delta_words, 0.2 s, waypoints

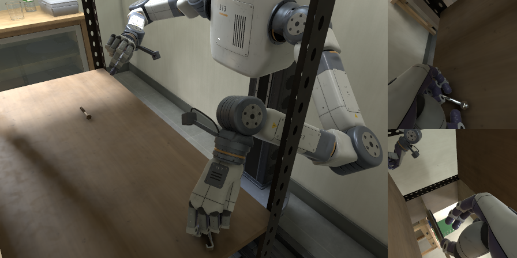R -232 352 831, -36 46 -81, 37 -72 -58, 24, tips 15 28 124, 24 67 125, 6 66 125, -10 40 66, -22 39 59. L 29 481 376, 4 100 -2, 51 0 86, 18, tips 17 -24 106, 17 -69 108, 6 -44 75, -10 -40 67, -21 -39 60. Camera 1279, 0 56 83, 100 -1 0

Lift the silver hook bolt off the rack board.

R right 0 tipaway 0 open 1t500500500i500500499m500500500r500500500l500500500 L down 4 cw 1 open 1t500500500i500500500m500500500r500500500l501500500
